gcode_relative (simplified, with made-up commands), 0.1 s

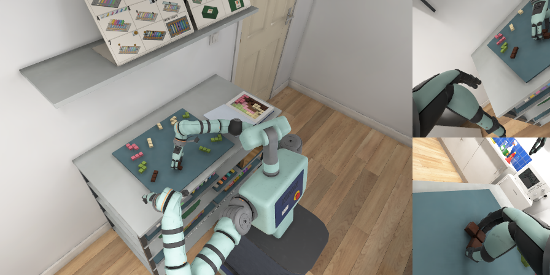R 526 139 24, -1 0 -100, -33 94 0, 40, tips 13 13 104, 18 65 105, 3 65 105. L 338 420 196, 0 0 -100, -100 -10 0, 81, tips 13 10 103, 18 -89 104, 3 -90 105. Base. Camera -109 661 1134, 44 -51 -74, -73 -68 3

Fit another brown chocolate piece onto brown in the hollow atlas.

T1 G91 G1 X2.5 Y-3.2 Z14.0 A0.0 B0.0 C0.0 S24.8
